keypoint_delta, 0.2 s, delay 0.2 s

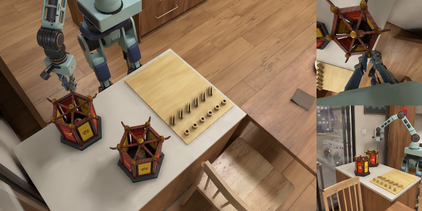R -335 940 661, 0 100 0, -97 0 23, 17. Base. Camera 1190, 4 85 52, 100 -4 0

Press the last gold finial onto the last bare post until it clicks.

R501505500493500502507500498 B500500500
